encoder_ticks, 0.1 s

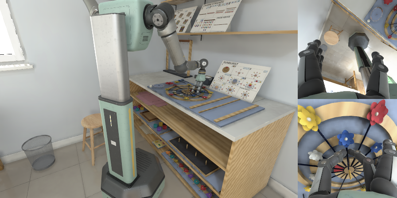R joints 24 11 -6 65 67 -105 119, 525 -368 851, -12 2 -99, -99 11 12, 0, tips 0 -11 145, 23 91 138, 0 7 147, -23 90 139. L joints 161 52 -139 121 -84 39 -127, 410 330 1315, 0 0 -100, 0 -100 0, 126, tips 0 76 145, 23 -74 147, 0 -74 147, -23 -74 147. Torso joints 888. Base. Camera -786 -691 1308, 78 50 -38, 54 -84 -2
2324,2176,1976,2792,2814,854,3406,0,0,-11,145,23,91,138,0,7,147,-23,90,139,3886,2641,470,3427,1094,2492,606,126,0,76,145,23,-74,147,0,-74,147,-23,-74,147,888,0,0,2048

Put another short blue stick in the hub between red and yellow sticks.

2321,2160,1993,2782,2813,878,3398,0,0,-5,143,23,91,138,0,-2,142,-23,90,140,3886,2641,470,3427,1094,2492,606,126,0,76,145,23,-74,147,0,-74,147,-23,-74,147,888,0,0,2048
